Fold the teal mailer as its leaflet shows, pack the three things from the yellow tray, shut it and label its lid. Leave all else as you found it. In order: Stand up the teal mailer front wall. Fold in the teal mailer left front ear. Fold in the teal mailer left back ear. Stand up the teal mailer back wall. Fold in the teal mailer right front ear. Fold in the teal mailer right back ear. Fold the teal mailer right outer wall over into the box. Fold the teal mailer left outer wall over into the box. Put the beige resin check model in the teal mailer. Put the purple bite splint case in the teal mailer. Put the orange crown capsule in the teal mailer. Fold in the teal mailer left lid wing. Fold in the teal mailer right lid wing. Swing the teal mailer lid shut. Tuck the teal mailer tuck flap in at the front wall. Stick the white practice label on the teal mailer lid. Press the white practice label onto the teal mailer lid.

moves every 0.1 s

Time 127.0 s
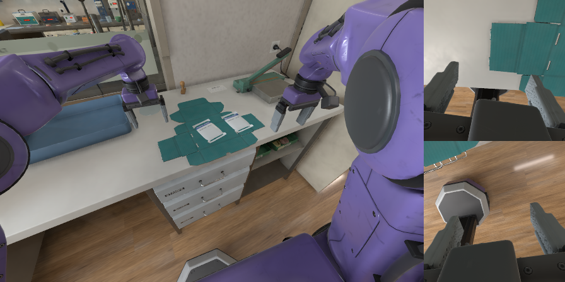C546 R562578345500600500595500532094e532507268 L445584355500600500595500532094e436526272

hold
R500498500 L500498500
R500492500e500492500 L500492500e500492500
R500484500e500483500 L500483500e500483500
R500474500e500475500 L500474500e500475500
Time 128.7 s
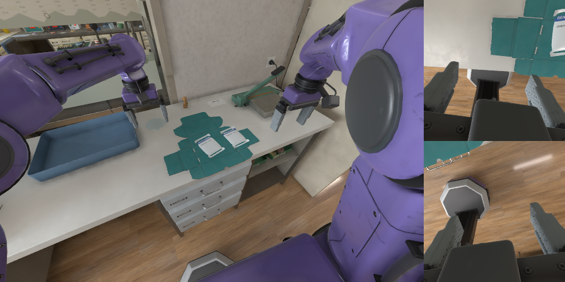C546 R562578345500600500595500532094e532507268 L445584356500600500595500532094e436526272

hold
R500500500
hold
hold
B500500498
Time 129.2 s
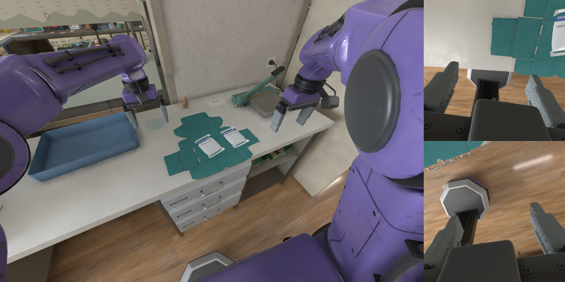C546 R562578345500600500595500532094e532507268 L445584355500600500595500532094e436526272

B500500492
B500500483
B500500472
R502500499 B500500463
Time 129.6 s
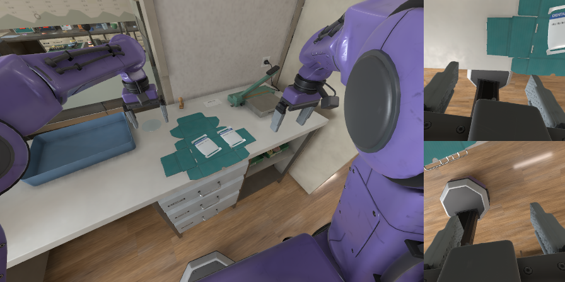C546 R562578345500600500595500532094e532507268 L445584355500600500595500532094e436526272

L502499500 B500500454
B500500446
L502500500 B500500439
B500500432
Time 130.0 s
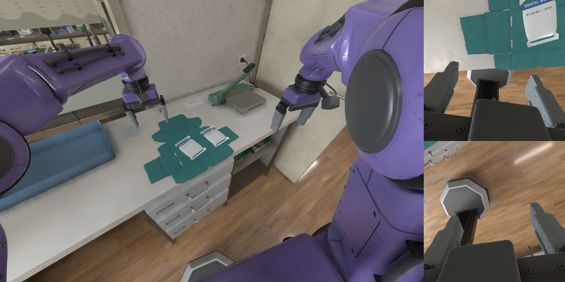C546 R562578345500600500595500532094e532507268 L445584356500600500595500532094e436526272

R501500499 B500500426
B500500421
R502500499 L501499500 B500500417
B500500413
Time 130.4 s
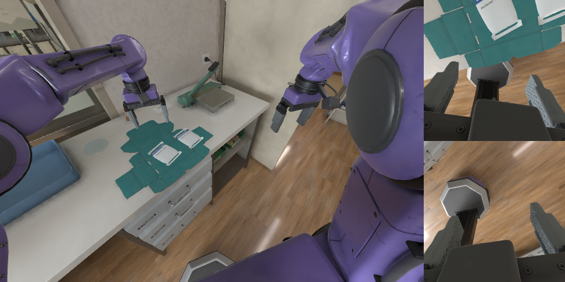C546 R563579344500600500595500532094e533507267 L445584356500600500595500532094e438526274

B500500410
B500500410
B500500410
B500500411
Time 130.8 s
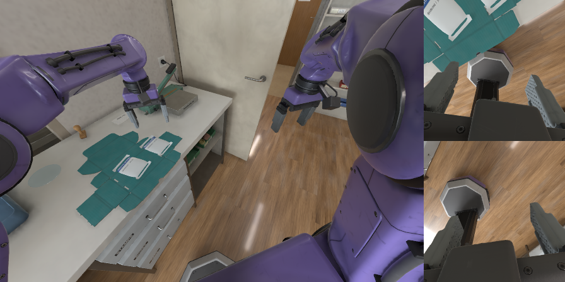C546 R563579344500600500595500532094e532507268 L445584356500600500595500532094e436526272

B500500412
B500500416
B500500420
B500500425
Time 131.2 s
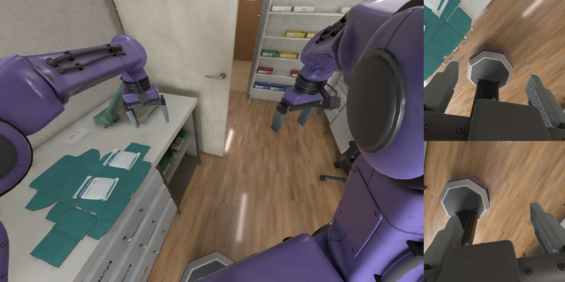C546 R563579344500600500595500532094e532507268 L445584356500600500595500532094e436526272

R499499500 B500500431
B500500438
B500500446
B500500454
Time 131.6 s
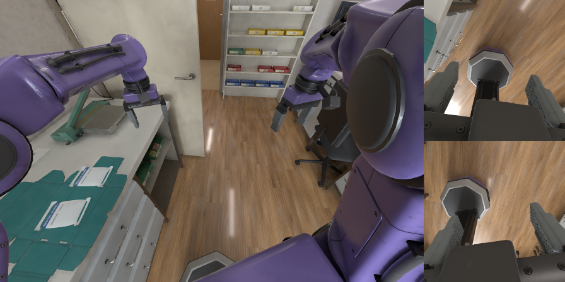C546 R563578345500600500595500532094e532507268 L445584356500600500595500532094e436526272

L498500499 B500500463
R498500500 B500500472
B500500481
B500500491
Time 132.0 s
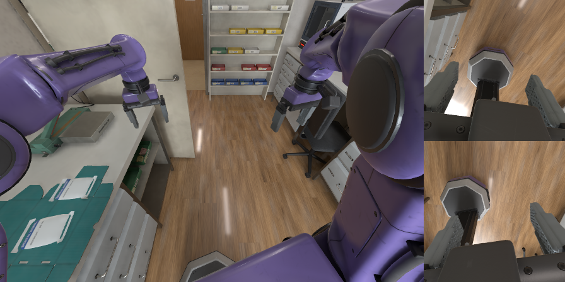C546 R562578345500600500595500532094e532507268 L445584355500600500595500532094e436526272

L498500499 B505500497
B515500501
B530500501
B543500501
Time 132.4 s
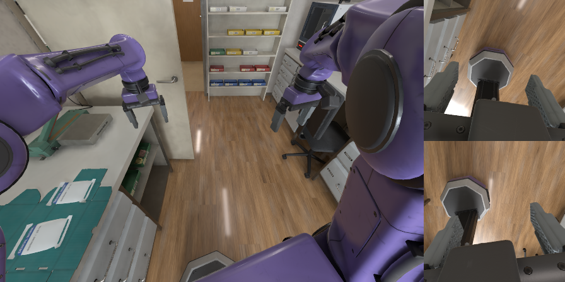C546 R562578345500600501595500532094e531507270 L445583356500600501595500532094e435526274

B554500500
R498502506 B562500500
B568500500
B570500500
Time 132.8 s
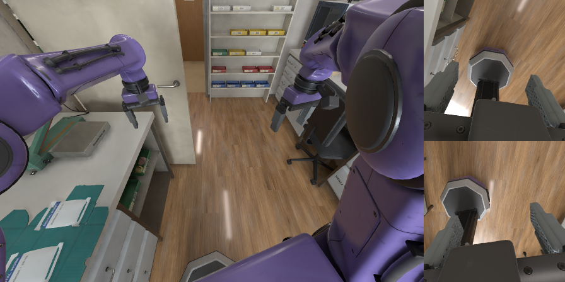C546 R562578345500600500595500532094e531507271 L445584355500600500595500532094e435526275

B569500500
B565500500
B558500500
L501499499 B549500500
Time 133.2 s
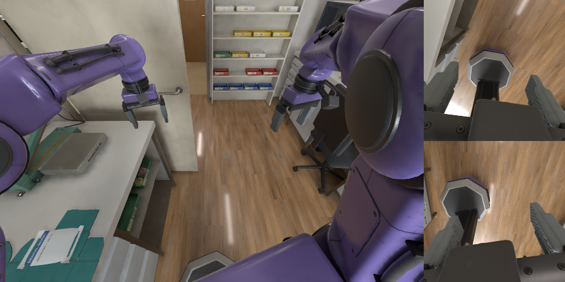C546 R562579345500600500595500532094e531507270 L445584355500600500595500532094e435526274

B537500500
B524500500
B510500501
B502500505
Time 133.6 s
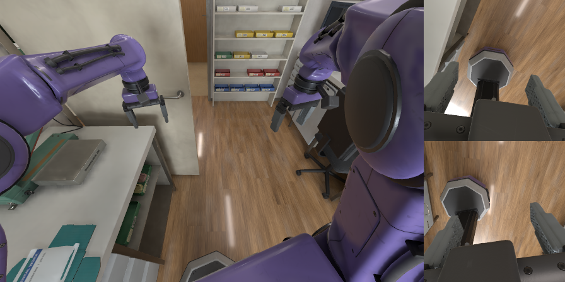C546 R562579344500600500595500532094e532507267 L445584355500600500595500532094e436526271

B499500512
B499500522
R498500501 L498501501 B500500531
L497502502 B500500540
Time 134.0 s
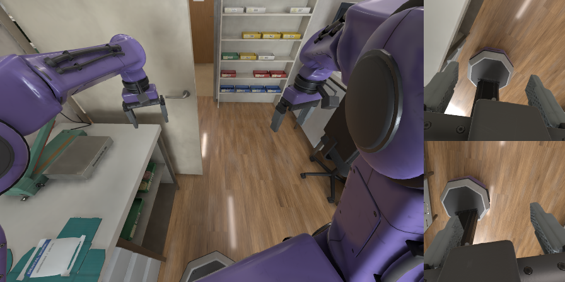C546 R562578345500600500595500532094e532507268 L445584356500600500595500532094e435526272

L497501500 B500500547
B500500555
R499499498 B500500562
B500500569
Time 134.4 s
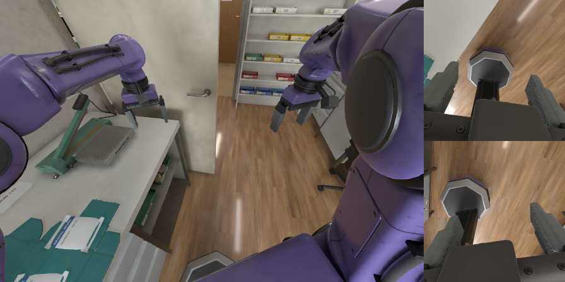C546 R562578345500600500595500532094e532507268 L444584355500600500595500532094e435526272

L499500500 B500500574
R499500501 B500500579
B500500583
L499499499 B500500586
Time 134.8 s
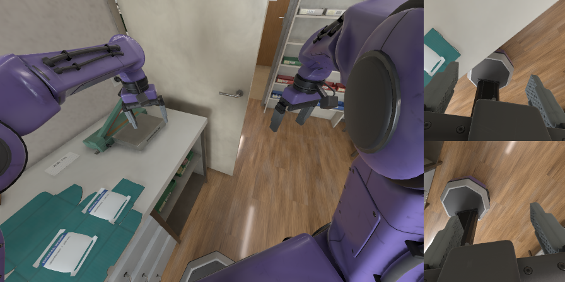C546 R562578345500600500595500532094e532507268 L444584355500600500595500532094e436525271

R499499499 B500500589
B500500591
B500500592
B500500591
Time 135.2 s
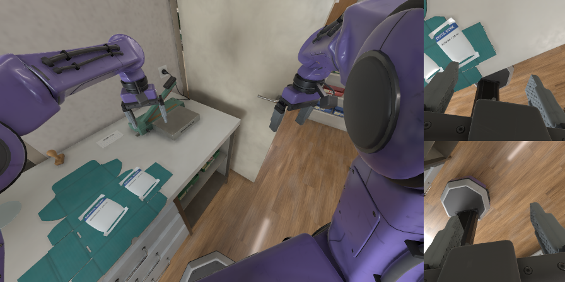C546 R562578345500600500595500532094e532507268 L444584355500600500595500532094e436525271

B500500590
L500500499 B500500588
B500500585
B500500581
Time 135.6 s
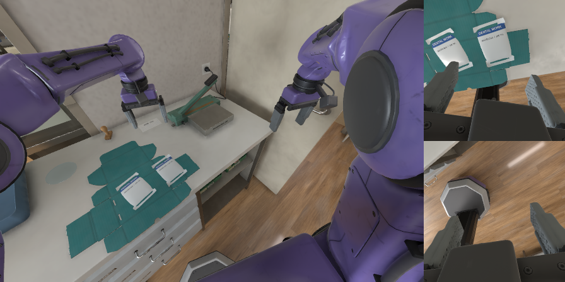C546 R562578345500600500595500532094e532507268 L444584355500600500595500532094e436525271

B500500577
R501500499 B500500572
L501500500 B500500565
B500500558
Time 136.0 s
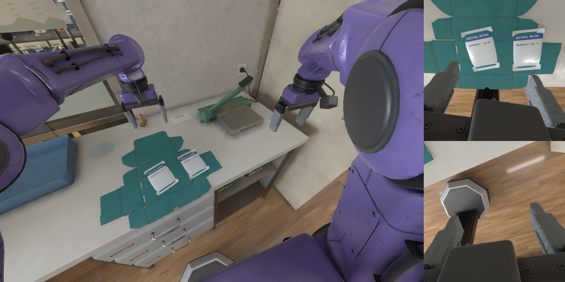C546 R562578345500600500595500532094e531507269 L444584355500600500595500532094e435525270

B500500551
B500500544
R501500500 L501499500 B500500535
B500500526
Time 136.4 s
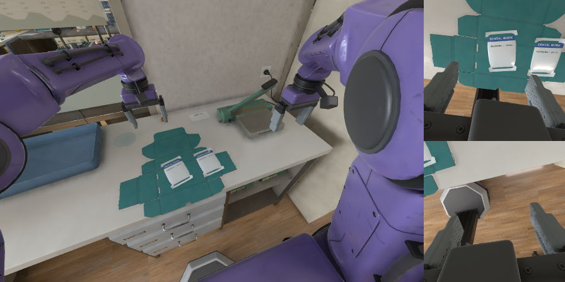C546 R562578345500600500595500532094e532507268 L444584355500600500595500532094e436525272

R502500499 L502499501 B500500517
R503500499 L503500501 B500500508
hold
hold
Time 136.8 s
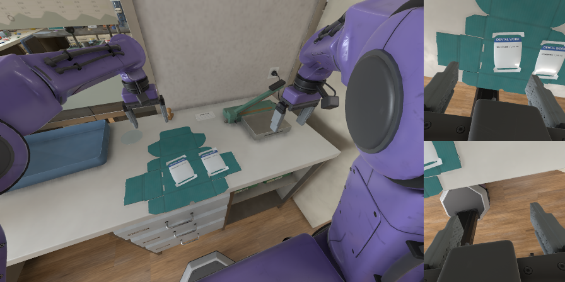C546 R562578345500600500595500532094e532507268 L445584355500600500595500532094e436526272

hold
hold
hold
R477502516502493500482 L507516497505517498460
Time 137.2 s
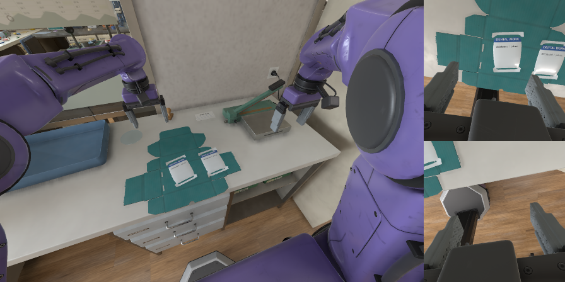C546 R562578345500600500595500532094e532507268 L445584356500600500595500532094e436526272

R456505533505487500500e498503511 L515533495509534495460
R436507547507481501500e500504518 L522547492513549493460
R430507551508480501500e507503523 L523550492514553493460
R428507552508480501500e505505528 L524549491515554493460
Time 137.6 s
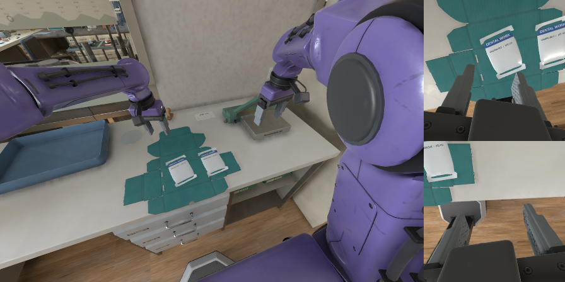C546 R546580357499600506588498548076e532508273 L450596354509599510599493487040e430522268

R429508550508480501500e500509530 L526549490514554493460
R433510542509479501500e498509526 L527548489514554493500
R437514529510477500500e500507518 L526548489514553492500
R445520507511476498500e506498501 L525548488515553492500
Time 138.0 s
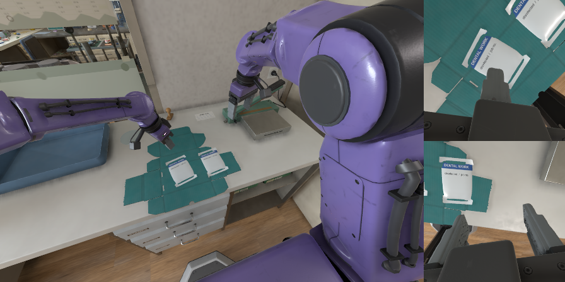C546 R526583370497599513576494564076e532511282 L458611351523596516577492437000e417528269

R452526484512474496500e508492485 L523546488514550492500
R460532461513472495500e511486469 L517532490510536495500
R468536447513472494500e521484468 L509517494506520497500
R476533448511476494500e541485485
